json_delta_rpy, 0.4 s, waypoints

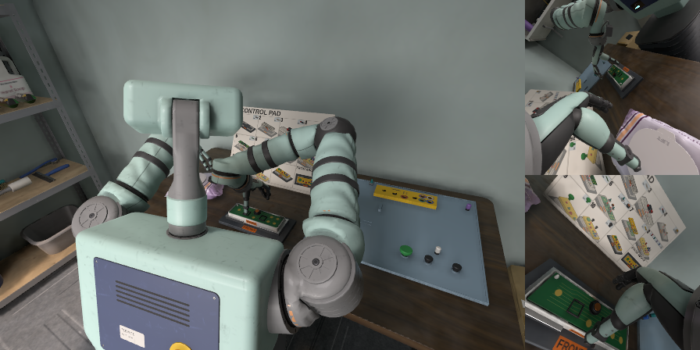R 488 39 823, 1 -3 -100, 94 -34 2, 81, tips 13 -10 103, 17 88 104, 3 84 105. L 583 307 879, 0 -1 -100, 13 99 -1, 81, tips 13 10 103, 18 -89 104, 3 -90 105. Base. Camera -127 -263 1342, 78 34 -52, 35 -93 -9

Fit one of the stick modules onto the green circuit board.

{"right": {"position": {"x": -0.3, "y": -3.8, "z": 12.7}, "rotation": {"roll": 0.0, "pitch": 0.0, "yaw": -0.5}, "grip": 0.75, "thumb": {"thumb_x": 0.1, "thumb_y": 15.3, "thumb_z": 1.0}, "index": {"index_x": 0.3, "index_y": -11.8, "index_z": 1.0}, "middle": {"middle_x": -0.1, "middle_y": -9.0, "middle_z": -0.2}}, "left": {"position": {"x": 0.1, "y": 0.0, "z": 0.0}}, "base": {"forward": -0.1, "left": 0.0, "turn_left": 0.0}}
